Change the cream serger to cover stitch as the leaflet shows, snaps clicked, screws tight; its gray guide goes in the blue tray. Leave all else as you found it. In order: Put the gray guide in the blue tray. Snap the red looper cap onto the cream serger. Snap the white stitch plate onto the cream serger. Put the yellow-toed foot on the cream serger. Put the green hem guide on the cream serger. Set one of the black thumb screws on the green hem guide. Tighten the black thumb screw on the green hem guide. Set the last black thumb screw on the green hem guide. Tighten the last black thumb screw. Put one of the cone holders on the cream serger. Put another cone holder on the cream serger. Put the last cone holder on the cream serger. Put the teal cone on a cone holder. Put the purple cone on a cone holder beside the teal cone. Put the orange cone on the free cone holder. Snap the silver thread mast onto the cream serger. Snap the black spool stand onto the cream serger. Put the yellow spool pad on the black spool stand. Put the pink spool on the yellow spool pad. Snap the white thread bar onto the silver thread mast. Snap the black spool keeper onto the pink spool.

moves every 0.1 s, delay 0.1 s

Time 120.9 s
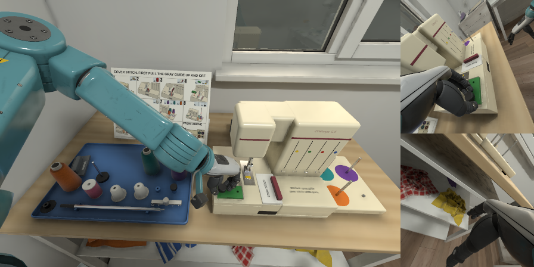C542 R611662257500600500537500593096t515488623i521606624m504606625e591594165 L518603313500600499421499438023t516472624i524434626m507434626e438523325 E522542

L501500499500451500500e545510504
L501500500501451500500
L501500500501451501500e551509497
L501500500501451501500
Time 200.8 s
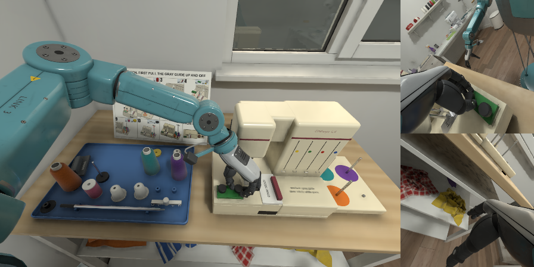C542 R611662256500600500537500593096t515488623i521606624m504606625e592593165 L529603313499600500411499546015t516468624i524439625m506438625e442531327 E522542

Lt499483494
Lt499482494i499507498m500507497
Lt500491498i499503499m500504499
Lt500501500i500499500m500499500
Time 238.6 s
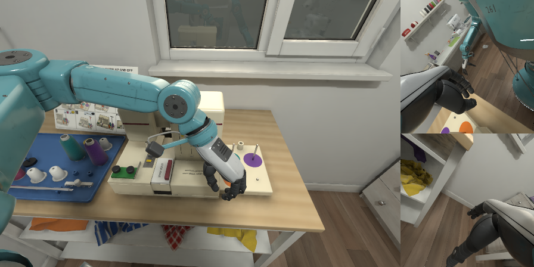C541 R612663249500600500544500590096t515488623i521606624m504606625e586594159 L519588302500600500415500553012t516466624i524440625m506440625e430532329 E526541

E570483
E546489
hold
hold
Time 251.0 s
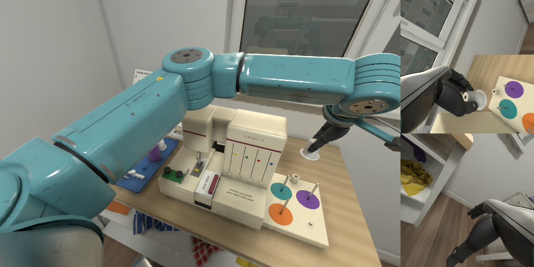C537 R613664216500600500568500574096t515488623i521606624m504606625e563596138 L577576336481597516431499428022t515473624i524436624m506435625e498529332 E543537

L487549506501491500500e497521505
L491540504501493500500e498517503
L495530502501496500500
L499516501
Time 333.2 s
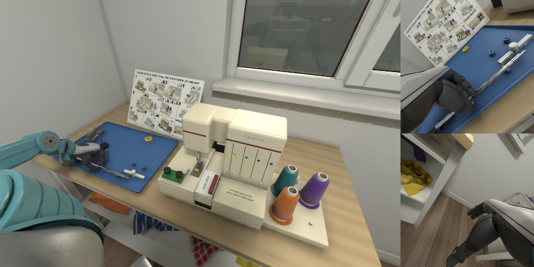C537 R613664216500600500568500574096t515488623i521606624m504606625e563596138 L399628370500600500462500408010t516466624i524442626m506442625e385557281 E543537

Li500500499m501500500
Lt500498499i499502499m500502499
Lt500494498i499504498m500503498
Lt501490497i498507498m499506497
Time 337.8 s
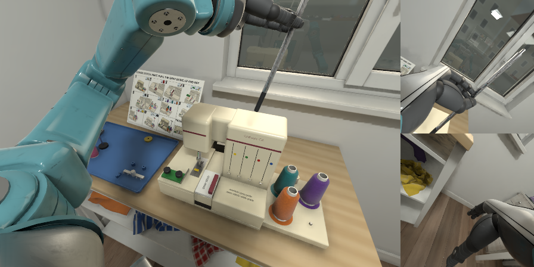C537 R613664216500600500568500574096t515488623i521606624m504606625e563596138 L544504336598521499500495400005t516465624i524444625m506444626e446536344 E543537

L555510495502487489500
L552519498502485490500e561507492
L546530502503483492500e556518488
L537539506503482495500e552535483
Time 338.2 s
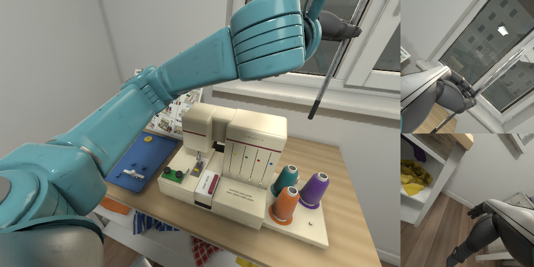C537 R613664216500600500568500574096t515488623i521606624m504606625e563595138 L567509335598506518518496402005t516465624i524444625m506444626e474538343 E543537

L528546510502482497500e543548480
L521550513502482498500e534552477
L518552514502482499500e528552473
L518552514502482500500i499504499m499505497e525549469
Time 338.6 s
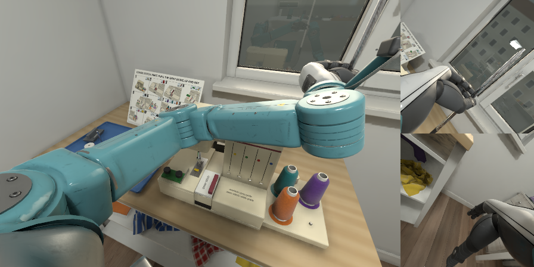C537 R613664216500600500568500574096t515488623i521606624m504606625e563595137 L579531341589501546546498411005t516465624i524444625m506444626e495561332 E543537

L518551513502482500500e523545464
L517551512501483499500e521541461
L512548509501487499500e513533467
L507545506501492500500e504524478
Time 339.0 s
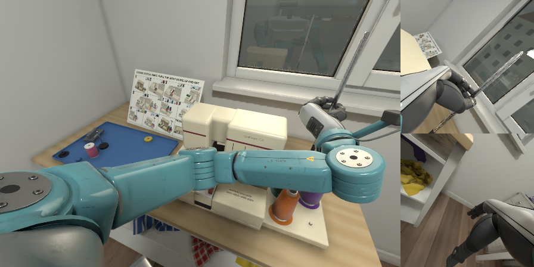C537 R613664216500600500568500574096t515488623i521606624m504606625e563595138 L586553347576500565565500424005t516464624i524444626m506445625e503578317 E543537

L503542504e497523483
L501540501e493523485
L500535500e493517489
L500528500e495511494
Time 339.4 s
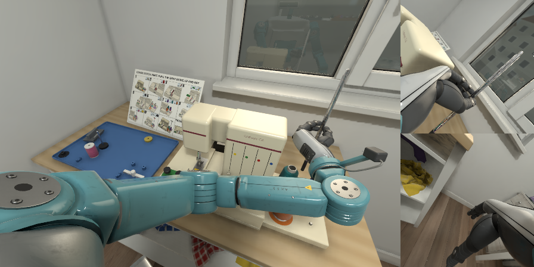C537 R613664216500600500568500574096t515488623i521606624m504606625e563595138 L587570348574500568568500426005t516464624i524444626m506445625e501587311 E543537

L499516500e497505497
L500506500
hold
hold
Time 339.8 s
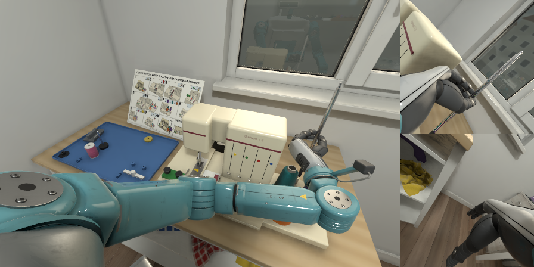C537 R613664216500600500568500574096t515488623i521606624m504606625e563595138 L587574348574500568568500426005t516464624i524444626m506445625e501588310 E543537

L501501500502500501500
L501503500505500501500
hold
Lt500490497i499505498
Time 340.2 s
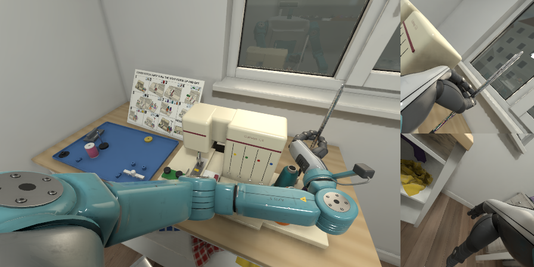C537 R613664216500600500568500574096t515488623i521606624m504606625e563596138 L587575348574498568568504426005t516464624i524444626m506445625e501589310 E543537

hold
hold
L500505500
L500510500500500501500
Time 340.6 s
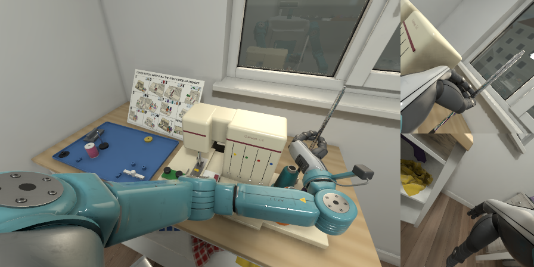C537 R613664216500600500568500574096t515488623i521606624m504606625e563596138 L587576348574498568568504426005t515465624i524444625m506445625e501589310 E543537

L500508500
hold
hold
L500494500
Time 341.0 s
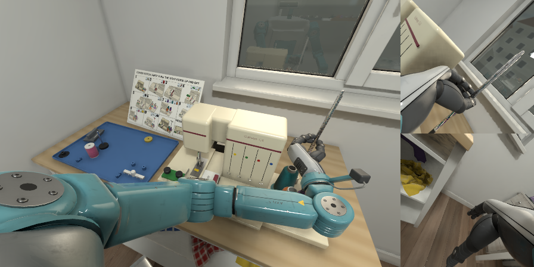C537 R613664216500600500568500574096t515488623i521606624m504606625e563596138 L587578348574498568568505426005t515465624i524444625m506445625e500589309 E543537

L500490500
L500492500
hold
hold
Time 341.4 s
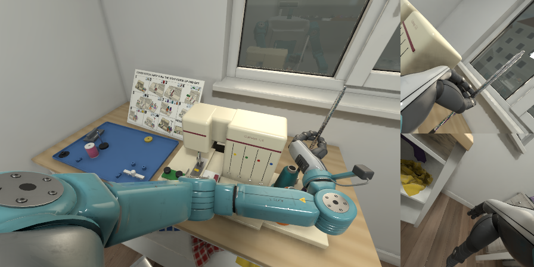C537 R613664216500600500568500574096t515488623i521606624m504606625e563596138 L587575348574498568568505426005t515465624i524444625m506445625e501589310 E543537

hold
L500501501499500499500
L500503501
L500505500499500499500
L500506500
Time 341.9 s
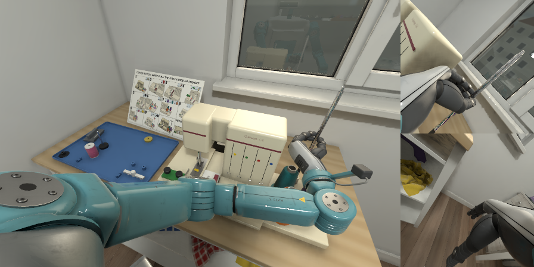C537 R613664216500600500568500574096t515488623i521606624m504606625e563596138 L587576348574498568568503426005t515465624i524444625m506445625e501589310 E543537

hold
hold
hold
L500507500t501484495i499508498m500507497
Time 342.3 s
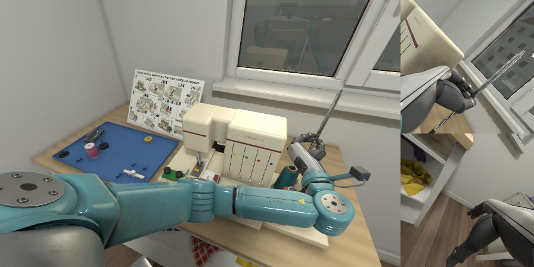C537 R613664216500600500568500574096t515488623i521606624m504606625e563596138 L587577348574498568568503426005t515465624i524444625m506445625e500589309 E543537

L500514500t502476490i498512495m500511494
L500515500t502476490
L500512500t502476490i497513495m499512494
L499509500i497512495
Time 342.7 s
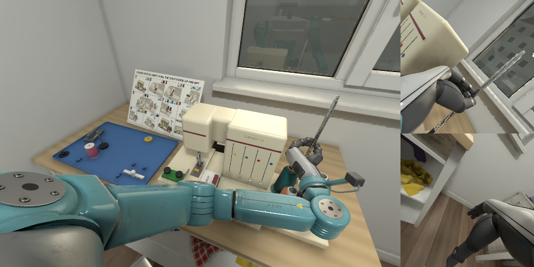C537 R613664216500600500568500574096t515488623i521606624m504606625e563596138 L587583348574498568568503426004t515464624i524445625m507445625e500591308 E543537

L499508500e499506495
L500505500
hold
hold
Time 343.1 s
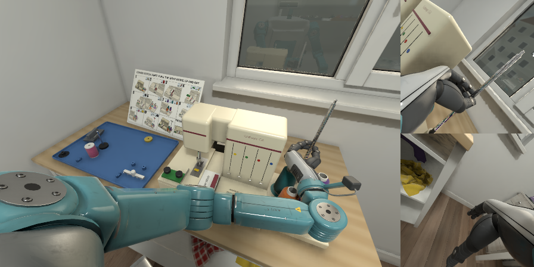C537 R613664216500600500568500574096t515488623i521606624m504606625e563595138 L587584348574498568568503426004t516464624i524445625m506445625e500592306 E543537

L500503500
L500504500e499504495
L500505500
L500504500499500501500
hold
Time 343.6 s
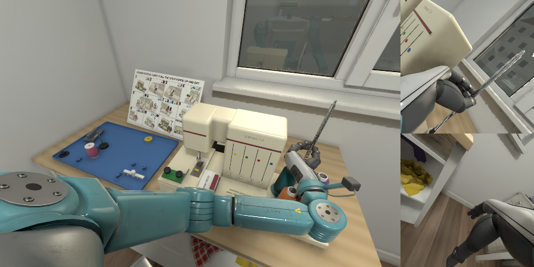C537 R613664216500600500568500574096t515488623i521606624m504606625e563596138 L587585348574498568568503426004t516463624i524444626m506445625e500593305 E543537

hold
L500502501t501478492i497511496m499511495
L500500501t500485494i498508497m500507496
Lt500495498i499503499m500503499
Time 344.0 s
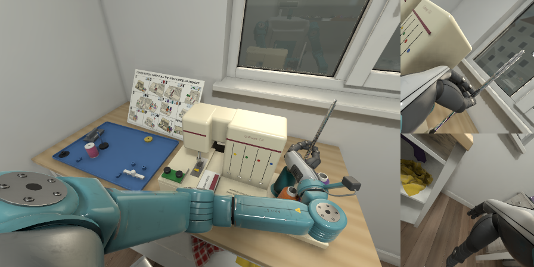C537 R613664216500600500568500574096t515488623i521606624m504606625e563595138 L587585348574498568568503426004t516464624i524444626m506445625e499593305 E543537

Lt500501500i500499500m500499500
hold
Lt500501500i500498500m500498500
Lt500502500i500498500m500498500
Lt500505500i500493500m500493500
Lt500509500i500491500m500491500
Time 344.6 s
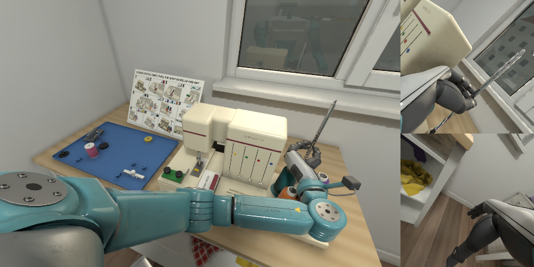C537 R613664216500600500568500574096t515488623i521606624m504606625e563595138 L587585348574499568568503426012t516468624i524441626m506441625e499593305 E543537

Lt500507500
Lt499503500
hold
hold
L499500498
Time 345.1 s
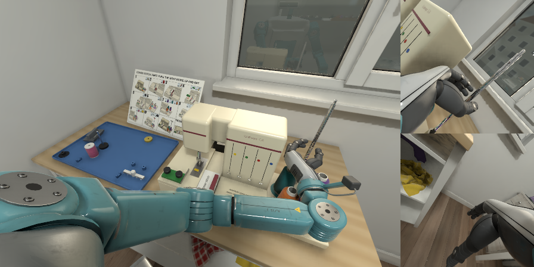C537 R613664216500600500568500574096t515488623i521606624m504606625e563595138 L587585348574499568568503426025t515474624i524433626m506434625e499593305 E543537

L490500490
L481498483
L483485485
L491471492
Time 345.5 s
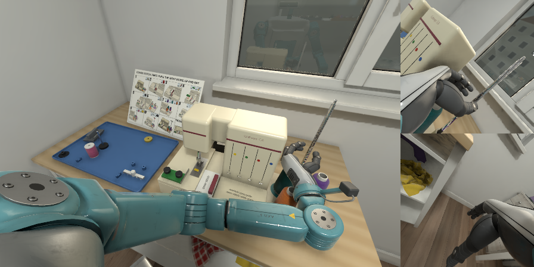C537 R613664216500600500568500574096t515488623i521606624m504606625e563595138 L581582343574499567567503426025t515473624i524433626m506434625e495596305 E543537

L497462497e506490509
L499458500e509486510
L500457501e511485509
L500458500t500502500i499498500m500497500e511485507
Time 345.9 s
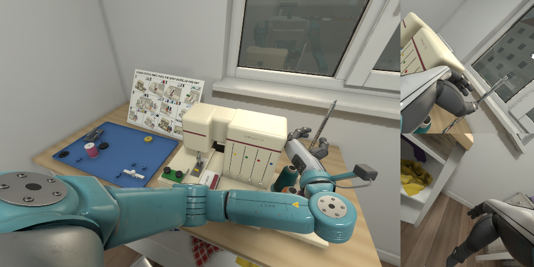C537 R613664216500600500568500574096t515488623i521606624m504606625e563595138 L580565342574499568568503426025t515473624i524433626m506434625e498591309 E543537

L498459501500501500500t500508500i499492500m500491500e509486508
L493461505500502500500t500513500i500487500m500487500e503487512
L477471514498507502500e482495522
L461480524496512504500e458503531
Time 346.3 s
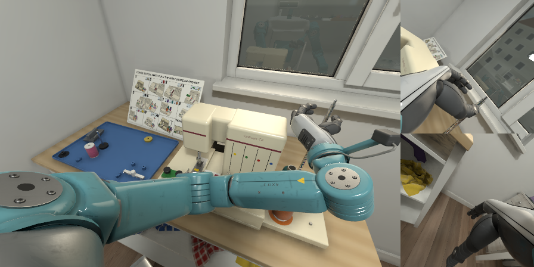C537 R613664216500600500568500574096t515488623i521606624m504606625e563595138 L578551344576500565565502424043t515482624i524424626m506424626e500587312 E543537

L451486529496515505500e443504534
L449488530496516505500e435500532
L449488530497517505500e430494528
L449488530497517506500e426487524
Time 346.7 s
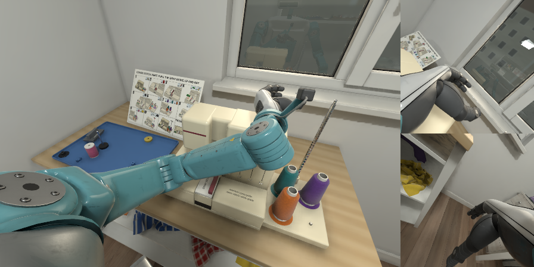C537 R613664216500600500568500574096t515488623i521606624m504606625e563595138 L555544357589511544544501410052t515486624i524420626m506420625e471587328 E543537

L450489530497516507500e422480518
L450490530497515507500e420472511
L450493530497514508500e419465503
L450495531496514510500
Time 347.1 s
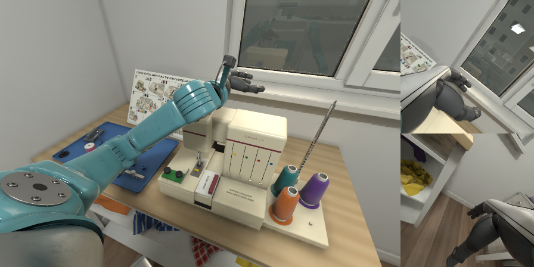C537 R613664216500600500568500574096t515488623i521606624m504606625e563595138 L534541369595522522523501403052t515487624i524420626m506420625e437576333 E543537

L450497532496512511500
L451499532497510512500
L452501533498509513500
L454502533498508514500e473467487
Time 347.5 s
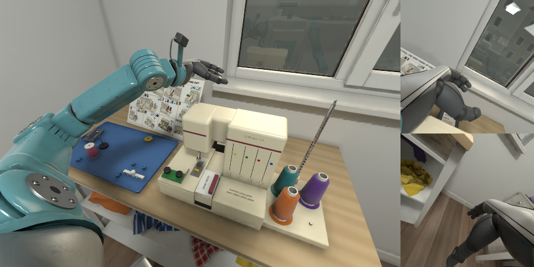C537 R613664216500600500568500574096t515488623i521606624m504606625e563595138 L513541382592539506507500400052t515487624i524420626m506420625e411555327 E543537

L455506533498506516500e489483494
L456510533498504517500e495486498
L458513532498503519500e497477500
L459515532498502520500
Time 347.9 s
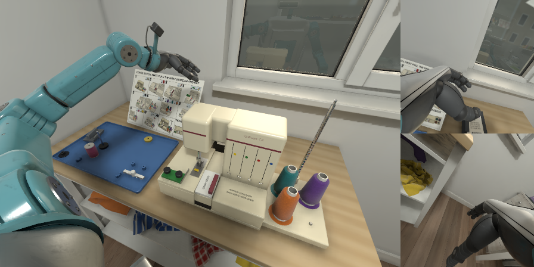C537 R613664216500600500568500574096t515488623i521606624m504606625e563596138 L494546396580560498500497400052t515487624i524420626m506420625e408547326 E543537

L457517531499500520500e496456497
L456520528499499520500
L456523523499498519500
L454522519500497517500
